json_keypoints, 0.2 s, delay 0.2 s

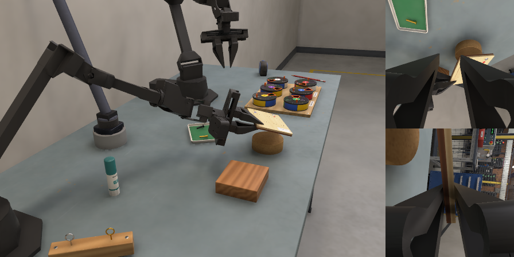R 450 74 101, 87 41 -27, 22 17 96, 7. L 289 268 208, 27 -39 -88, 81 58 0, 20. Camera 652 -743 477, -40 82 -42, 90 43 -3
{"right": {"points": [345.6, 24.9, 133.5, 447.1, 71.7, 87.8, 453.1, 76.1, 113.5]}, "left": {"points": [256.0, 313.8, 314.2, 304.8, 279.1, 208.3, 272.6, 256.1, 208.4]}}

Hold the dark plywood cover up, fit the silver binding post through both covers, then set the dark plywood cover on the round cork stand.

{"right": {"points": [348.5, 33.8, 120.7, 450.2, 79.9, 75.5, 455.5, 83.7, 96.7]}, "left": {"points": [255.8, 314.6, 314.0, 304.4, 280.3, 207.9, 272.2, 257.4, 208.0]}}
